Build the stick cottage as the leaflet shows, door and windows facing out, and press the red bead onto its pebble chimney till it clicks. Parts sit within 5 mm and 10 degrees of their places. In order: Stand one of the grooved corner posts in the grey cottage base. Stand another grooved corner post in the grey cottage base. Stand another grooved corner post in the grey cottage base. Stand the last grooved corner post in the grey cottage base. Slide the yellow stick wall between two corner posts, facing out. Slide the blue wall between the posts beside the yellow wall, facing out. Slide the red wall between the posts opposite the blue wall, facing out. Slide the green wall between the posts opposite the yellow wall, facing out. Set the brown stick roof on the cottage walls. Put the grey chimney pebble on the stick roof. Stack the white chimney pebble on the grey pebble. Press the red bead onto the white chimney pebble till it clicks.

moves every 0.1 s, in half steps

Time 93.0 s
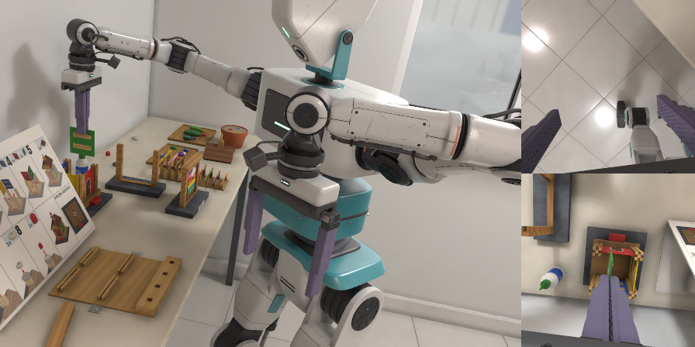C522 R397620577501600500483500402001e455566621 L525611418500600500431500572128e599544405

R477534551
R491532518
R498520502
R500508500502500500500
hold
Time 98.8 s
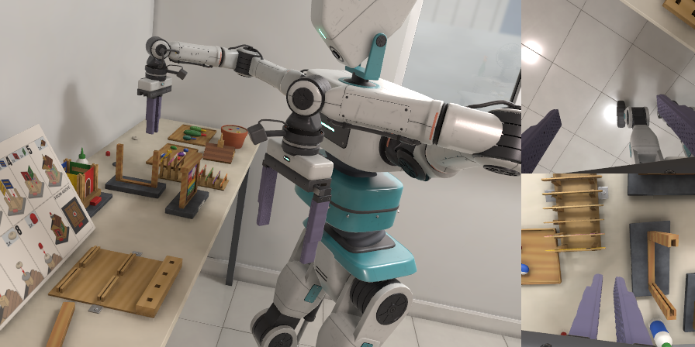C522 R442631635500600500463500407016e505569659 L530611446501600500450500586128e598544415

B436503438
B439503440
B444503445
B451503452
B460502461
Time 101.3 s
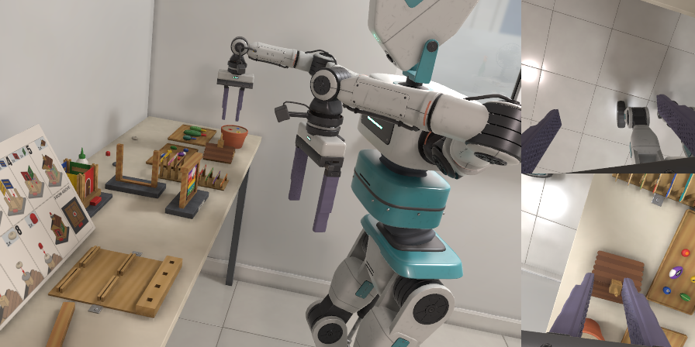C522 R497629690500600500400500503038e572568685 L542611474500600500473500596128e602544428

R487506523502574500508e484492491
R485508523500572500500
R487508523500574502504
R489512521500574500500
R489514519500574500500
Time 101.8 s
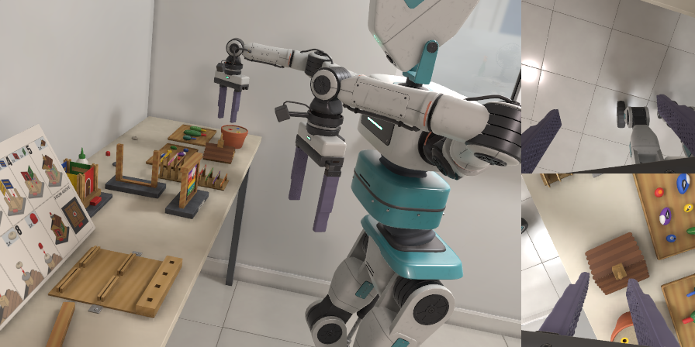C522 R493631696500600500426500567050e568567683 L542611474500600500473500596128e602544428

R487516517500574502500
R489518517500574502500
R493522514500574500500
R493524512500572500500
R493530510500568500500
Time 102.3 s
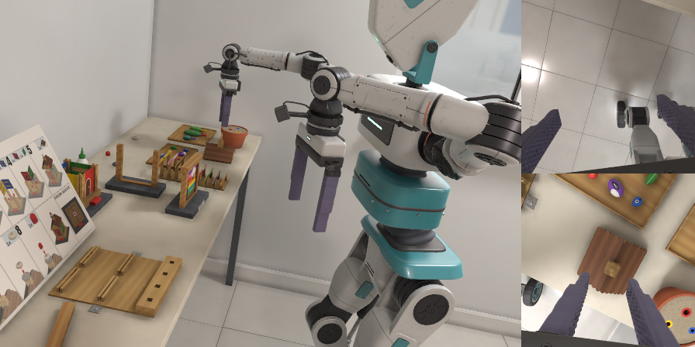C522 R491637700500600500486500599050e564569681 L542611474500600500473500596128e602544428

R494538508500560500500
R496538504502536500500
R500532502502514500500e500504500
R500520502e502500500
Re502500500
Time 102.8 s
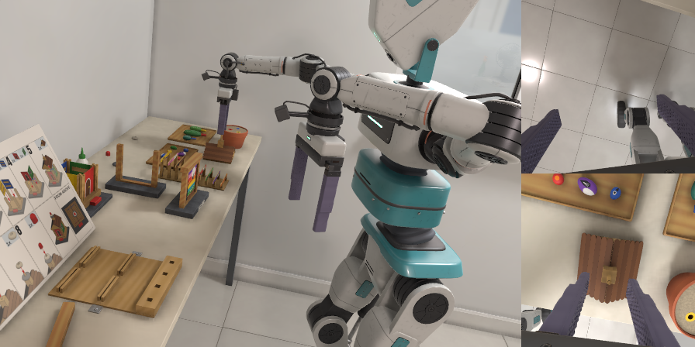C522 R491645701500600500510499600050e562571680 L542611473500600500473500596128e601544428

hold
hold
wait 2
R500514500500500500486
R502530500
R502542502
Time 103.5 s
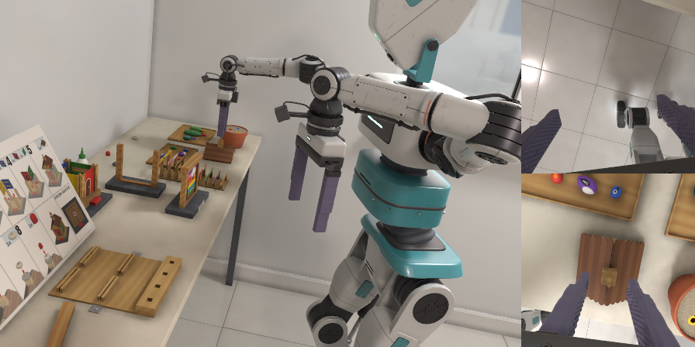C522 R491648701500600500509500600050e562572680 L542611473500600500473500596128e602544428

R502546502
R500542502
R500534500
R500520500
hold
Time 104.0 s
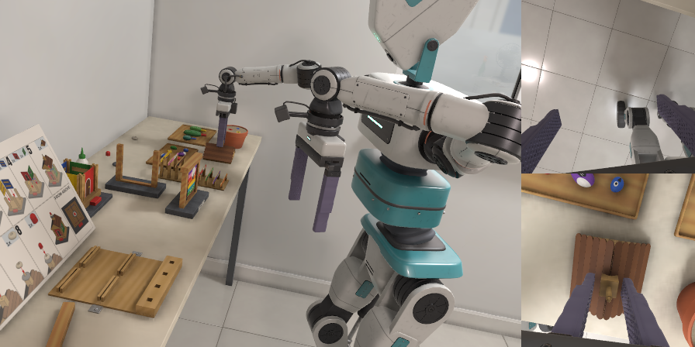C522 R491658701500600500509500600036e561576679 L542611474500600500473500596128e602544428

hold
R500498500500500500464
R500500500
hold
hold
hold
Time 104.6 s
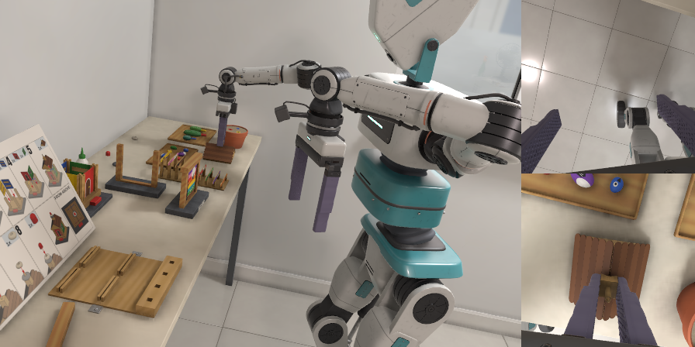C522 R491658701500600500510500600021e561576679 L542611474500600500473500596128e601544428

hold
hold
hold
R500484500
R500462500
R500432500
